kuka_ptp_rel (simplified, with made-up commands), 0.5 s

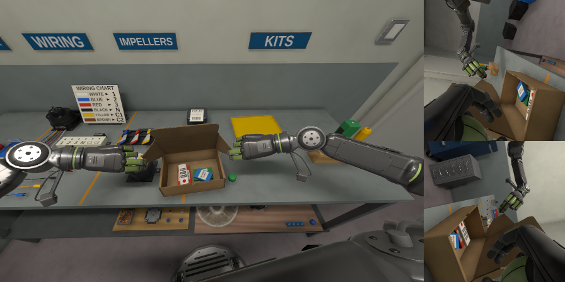R joints 34 79 -43 128 117 -31 -89, 397 -171 167, 60 33 -73, -20 94 27, 27, tips 15 26 124, 24 68 125, 7 68 125, -10 40 66, -21 39 60. L joints 59 72 -64 113 133 -49 -108, 424 173 171, 50 -44 -74, 44 87 -22, 28, tips 15 -25 124, 24 -69 125, 6 -69 125, -10 -40 66, -21 -39 59. Torso joints 397. Base. Head -12 46. Camera 100 -17 567, 68 -14 -72, -21 -98 0

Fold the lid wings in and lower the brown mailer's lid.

R: PTP_REL {A1 7.77, A2 -8.88, A3 -1.80, A4 -4.56, A5 -8.56, A6 -6.52, A7 11.61}
R: GRIP(28.1)
L: PTP_REL {A1 4.13, A2 -6.66, A3 -1.17, A4 -3.26, A5 -4.12, A6 -0.60, A7 8.68}
L: GRIP(28.7)
